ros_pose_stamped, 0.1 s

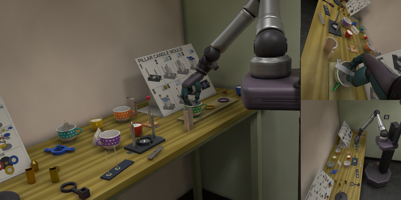R 413 -195 84, 0 0 -100, 85 53 0, 14, tips 14 32 124, 23 61 125, 7 61 125, -10 43 56, -22 42 51. Base. Camera -2 1327 590, 36 -89 -29, -93 -35 -10
pose: {position: {x: 0.4127, y: -0.1954, z: 0.0844}, orientation: {x: -0.485, y: -0.875, z: 0.000, w: 0.000}}
gripper: {position: 0.0140}
thumb: {thumb_x: 0.0143, thumb_y: 0.0324, thumb_z: 0.1240}
index: {index_x: 0.0230, index_y: 0.0614, index_z: 0.1249}
middle: {middle_x: 0.0066, middle_y: 0.0615, middle_z: 0.1245}
ring: {ring_x: -0.0104, ring_y: 0.0430, ring_z: 0.0560}
little: {little_x: -0.0220, little_y: 0.0416, little_z: 0.0509}
base: {forward: 0.0000, left: 0.0000, turn_left: 0.000}

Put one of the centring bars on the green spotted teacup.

pose: {position: {x: 0.4126, y: -0.1953, z: 0.0845}, orientation: {x: -0.484, y: -0.875, z: 0.000, w: 0.000}}
gripper: {position: 0.0005}
thumb: {thumb_x: 0.0143, thumb_y: 0.0333, thumb_z: 0.1235}
index: {index_x: 0.0231, index_y: 0.0609, index_z: 0.1245}
middle: {middle_x: 0.0065, middle_y: 0.0610, middle_z: 0.1241}
ring: {ring_x: -0.0108, ring_y: 0.0426, ring_z: 0.0557}
little: {little_x: -0.0215, little_y: 0.0416, little_z: 0.0508}
